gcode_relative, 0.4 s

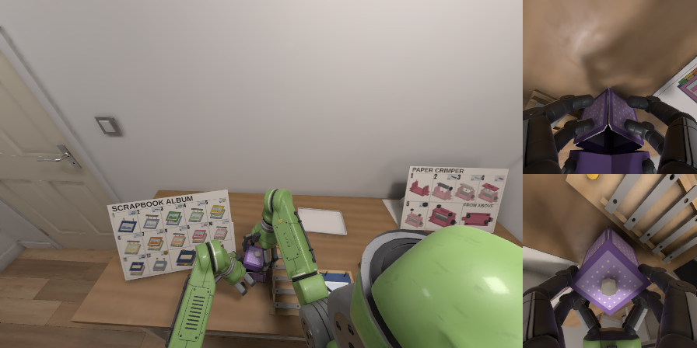R 411 -180 104, -6 34 -94, -99 -17 0, 84, tips 18 -52 147, 18 48 146, -18 48 147, -18 -49 147. L 400 -119 50, 6 -35 -94, 99 17 0, 40, tips 18 28 131, 18 -28 130, -18 -29 131, -18 28 131. Base. Camera 108 -41 768, 68 -36 -64, -46 -89 0

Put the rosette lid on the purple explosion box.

T1 G91 G1 X-0.7 Y2.0 Z-3.1 A-4.1 B-0.5 C0.0 S69.4
T2 G91 G1 X0.0 Y0.0 Z0.0 A0.0 B0.0 C0.0 S40.4
